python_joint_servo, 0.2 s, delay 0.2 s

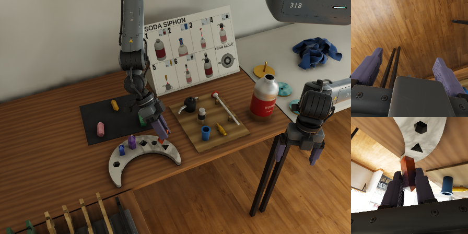R joints 21 92 -75 99 -8 24 10, 334 -467 872, 38 51 -77, -92 13 -37, 24. L joints 23 -4 -51 93 37 -109 15, 448 -44 940, 12 -3 -99, -1 -100 3, 94. Torso joints 502. Base. Camera 1109 -351 1781, -69 -7 -72, -10 99 0
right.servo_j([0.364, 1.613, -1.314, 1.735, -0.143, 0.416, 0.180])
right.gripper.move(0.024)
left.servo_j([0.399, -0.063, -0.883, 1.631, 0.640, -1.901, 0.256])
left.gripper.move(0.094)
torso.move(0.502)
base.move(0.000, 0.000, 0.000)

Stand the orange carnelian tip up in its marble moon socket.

right.servo_j([0.399, 1.498, -1.268, 1.504, -0.319, 0.765, 0.431])
right.gripper.move(0.013)
